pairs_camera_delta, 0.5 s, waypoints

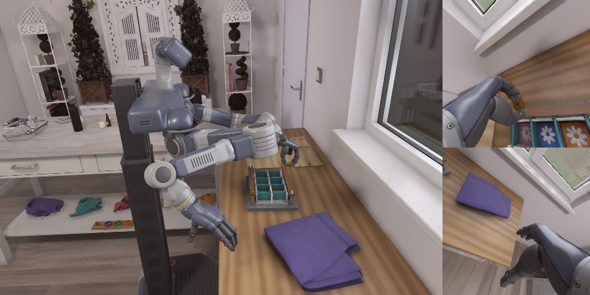R -26 252 816, 6 92 40, 99 1 -15, 96, tips 15 -12 123, 21 106 124, 4 106 125, -13 107 122, -28 104 102. L 308 70 1347, 5 92 40, -95 17 -27, 20, tips 15 -27 125, 24 -62 125, 7 -62 126, -10 -42 56, -22 -42 51. Base. Camera 755, -5 -92 -40

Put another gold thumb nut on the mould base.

R: position x=+0 y=+0 z=+0 rotation rx=+0.1 ry=-0.2 rz=-0.1 | L: position x=-15 y=+50 z=-122 rotation rx=-1.4 ry=-18.0 rz=-8.0 grip=-15 thumb thumb_x=+1 thumb_y=-15 thumb_z=-4 index index_x=-1 index_y=+6 index_z=-2 middle middle_x=+0 middle_y=+7 middle_z=-2 ring ring_x=+0 ring_y=+0 ring_z=+0 little little_x=+0 little_y=+0 little_z=+0 | base forward=+0 left=+0 turn_left=+0.0
